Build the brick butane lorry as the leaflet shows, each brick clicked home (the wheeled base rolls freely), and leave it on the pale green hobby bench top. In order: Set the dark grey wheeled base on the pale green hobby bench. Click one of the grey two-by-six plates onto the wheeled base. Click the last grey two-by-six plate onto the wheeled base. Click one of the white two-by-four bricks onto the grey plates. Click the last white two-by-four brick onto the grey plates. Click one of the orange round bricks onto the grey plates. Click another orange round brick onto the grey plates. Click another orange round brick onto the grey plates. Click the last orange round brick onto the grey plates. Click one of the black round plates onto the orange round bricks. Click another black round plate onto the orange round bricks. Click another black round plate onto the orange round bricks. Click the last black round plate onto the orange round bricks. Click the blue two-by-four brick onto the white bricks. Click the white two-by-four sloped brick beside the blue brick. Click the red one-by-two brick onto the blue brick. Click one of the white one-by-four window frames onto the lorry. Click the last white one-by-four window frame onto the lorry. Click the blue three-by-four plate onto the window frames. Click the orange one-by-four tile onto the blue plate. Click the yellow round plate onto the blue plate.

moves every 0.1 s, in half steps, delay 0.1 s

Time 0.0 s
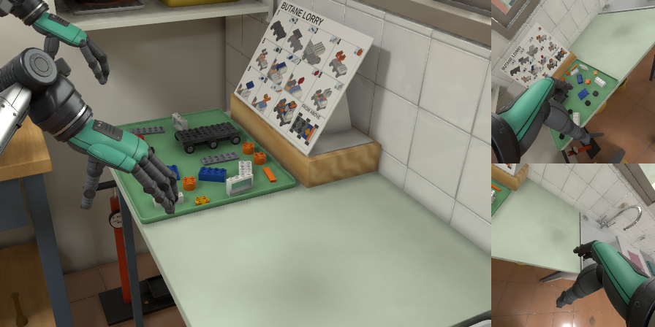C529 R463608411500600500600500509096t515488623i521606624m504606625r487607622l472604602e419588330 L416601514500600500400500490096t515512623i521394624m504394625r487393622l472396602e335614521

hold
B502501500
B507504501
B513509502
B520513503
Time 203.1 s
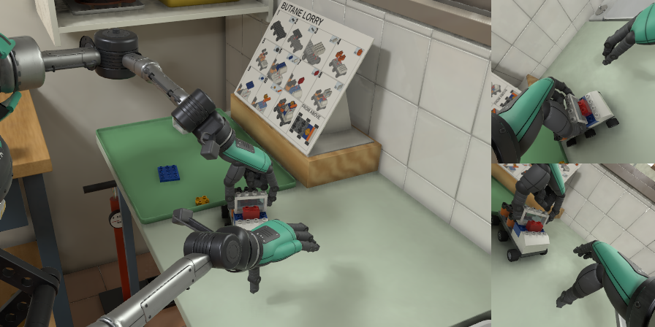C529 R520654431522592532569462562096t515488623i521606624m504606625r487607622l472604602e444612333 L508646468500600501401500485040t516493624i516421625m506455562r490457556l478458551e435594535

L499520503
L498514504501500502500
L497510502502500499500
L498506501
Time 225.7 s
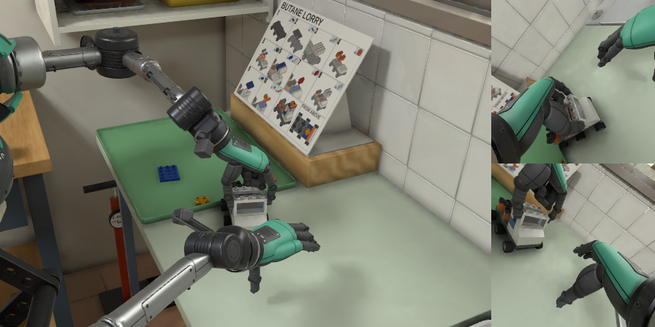C529 R520654431522592532569462562096t515488623i521606624m504606625r487607622l472604602e444612332 L507645466501600502401501489038t514488624i513416625m507455563r490457556l478458551e436594535

L501520502500500507500
hold
hold
L499514503
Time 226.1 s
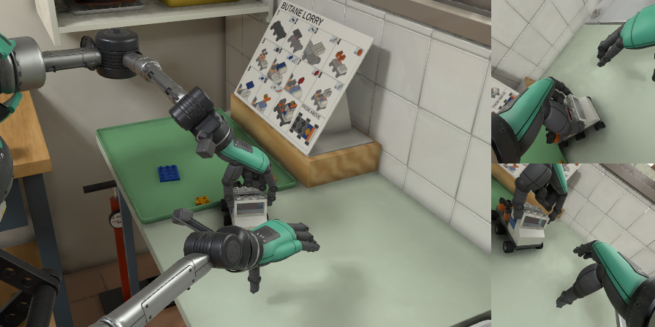C529 R520654431522592532569462562096t515488623i521606624m504606625r487607622l472604602e444612332 L507645466499600501401500489038t514488624i513416625m507455563r490457556l478458551e436594534

L498508504500498500500
L499504503
L499500503500500500500e500492500
hold
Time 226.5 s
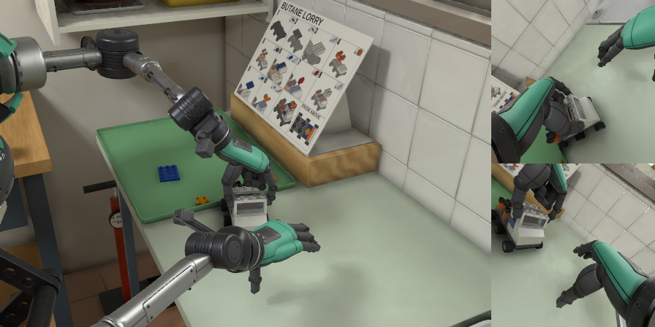C529 R520654431522592532569462562096t515488623i521606624m504606625r487607622l472604602e444612332 L507644466500600501401500488038t514488624i513416625m507455563r490457556l478458551e436594535

hold
L500500500500500500500
hold
hold
L500500496
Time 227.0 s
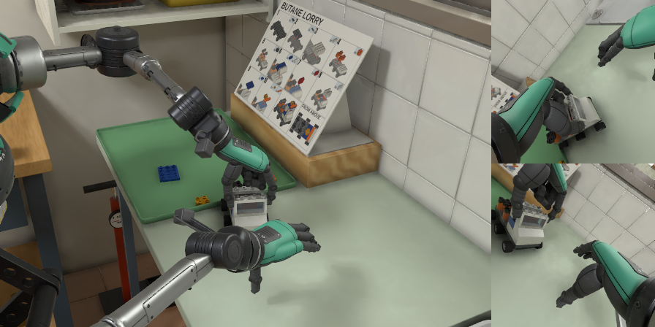C529 R520654431522592532569462562096t515488623i521606624m504606625r487607622l472604602e444612332 L507644466501600502401501488038t514488624i514416625m507455563r490457556l478458551e436593535

L500502488
L501502478
L502502473
L502502473t501465492i505535492
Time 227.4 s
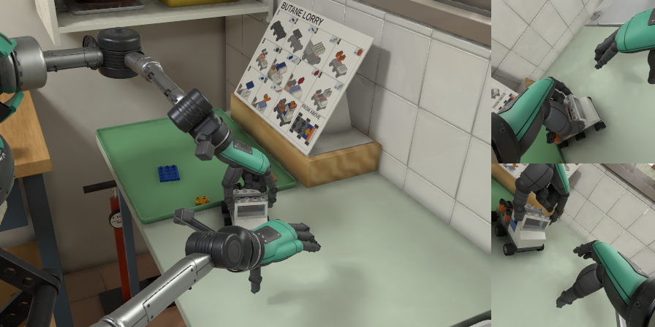C529 R520654431522592531569462562096t515488623i521606624m504606625r487607622l472604602e444612332 L507644462501600501401501488038t514488624i513416625m507455563r490457556l478458551e438593532

L503502477
L501502486
hold
hold
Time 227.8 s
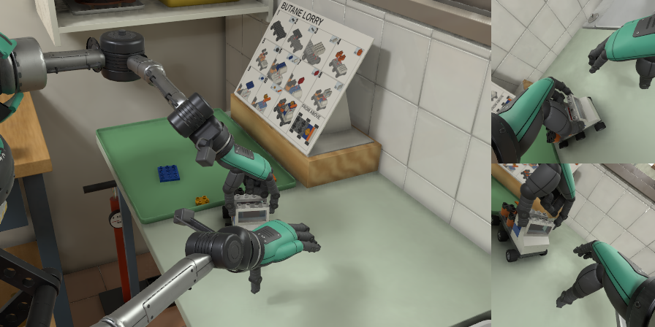C529 R520654431522592532569462562096t515488623i521606624m504606625r487607622l472604602e444612332 L508644459501600502401501488038t514488624i514416625m507455563r490457556l478458551e439594530

hold
hold
hold
L500500500t501482498i502518499
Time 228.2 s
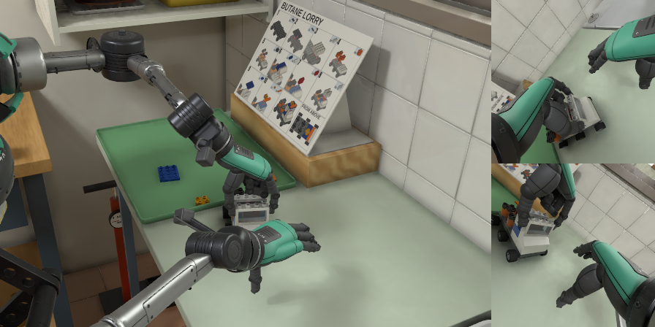C529 R520654431522592532569462562096t515488623i521606624m504606625r487607622l472604602e444612332 L508644459501600502401501488038t513488624i514416625m507455563r490457556l478458551e439594530

L500498500t501500500i500501500
Lt500501500i500499500
L500496500t500501500i500498500
L500484500t500501500i500498500
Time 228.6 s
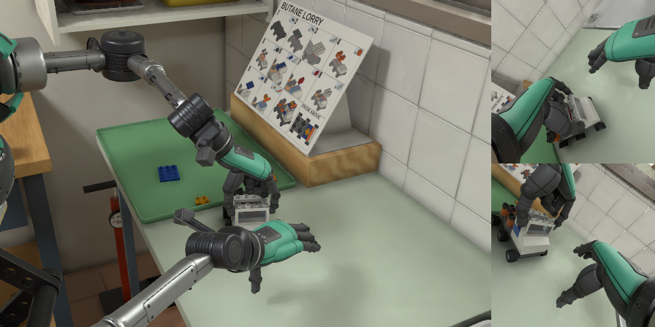C529 R520654431522592532569462562096t515488623i521606624m504606625r487607622l472604602e444612332 L508644459500600502401501488041t514491624i515414625m507455563r490457556l478458551e439594530

L500472500t500502500i500498500
L500466500t500507500i500495500m500501504r500502504l500501501
L500468500t500506500i500497500m500501506r500501503l501503503
L500478500t501503500i501500500m500500506r500502507l501502505
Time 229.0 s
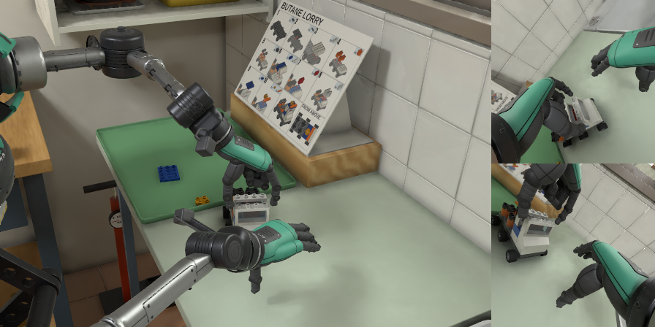C529 R520654431522592532569462562096t515488623i521606624m504606625r487607622l472604602e444612332 L508638459501600502401501488048t514496624i514410626m507456566r490458558l478460553e439591530

Lt501499500m500500506r500500504
Li500501500m500500505r500500504l500500502
Lm500501504r500500502l500500502
hold
